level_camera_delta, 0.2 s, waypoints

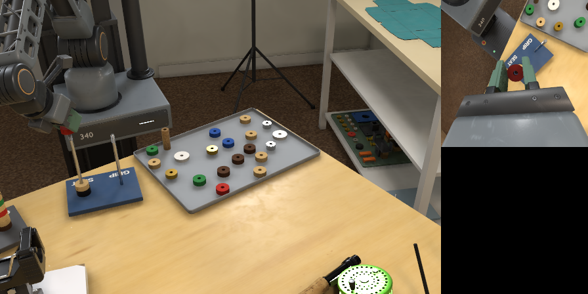R -354 521 921, 24 76 60, 93 -1 -37, 29. Base. Camera 729, -2 55 84, 100 4 0

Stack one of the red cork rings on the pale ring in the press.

R500505500500500500494 B500500500
